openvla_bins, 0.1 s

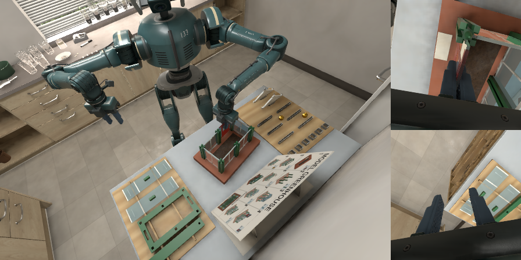R -341 -39 760, 14 58 81, 99 -1 -17, 40. L 147 -20 877, 14 56 81, 71 51 -48, 2. Base. Camera 1641, -13 -57 -81

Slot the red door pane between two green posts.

128 128 128 128 128 128 94 129 130 131 127 128 128 1 128 128 128
